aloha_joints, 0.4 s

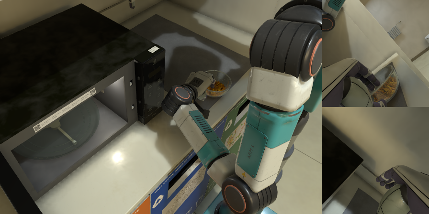R joints 83 12 -73 81 46 -88 64, 622 52 302, 0 0 -100, 100 0 0, 93, tips 15 -10 122, 21 103 119, 4 105 123, -13 105 119, -28 101 98. L joints -14 14 -14 117 75 -69 -73, 279 -22 50, 7 -55 -83, -10 82 -56, 29, tips 15 -25 122, 21 -69 123, 4 -70 123, -12 -70 120, -28 -72 108. Torso joints 478. Camera -77 660 773, 43 -52 -74, -75 -66 2
[-0.238, 0.248, -0.253, 2.043, 1.310, -1.198, -1.266, 0.31, 0.015, -0.025, 0.122, 0.021, -0.069, 0.123, 0.004, -0.070, 0.123, -0.012, -0.070, 0.120, -0.028, -0.072, 0.108, 1.457, 0.201, -1.275, 1.414, 0.800, -1.532, 1.109, 1.00, 0.015, -0.010, 0.122, 0.021, 0.103, 0.119, 0.004, 0.105, 0.123, -0.013, 0.105, 0.119, -0.028, 0.101, 0.098, 0.478]

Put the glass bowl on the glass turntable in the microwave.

[-0.239, 0.246, -0.253, 2.039, 1.310, -1.196, -1.271, 0.27, 0.015, -0.029, 0.122, 0.021, -0.067, 0.123, 0.004, -0.067, 0.123, -0.012, -0.066, 0.120, -0.028, -0.066, 0.108, 1.457, 0.201, -1.275, 1.414, 0.799, -1.532, 1.109, 1.00, 0.015, -0.010, 0.122, 0.021, 0.103, 0.119, 0.004, 0.105, 0.123, -0.013, 0.105, 0.119, -0.028, 0.101, 0.098, 0.478]
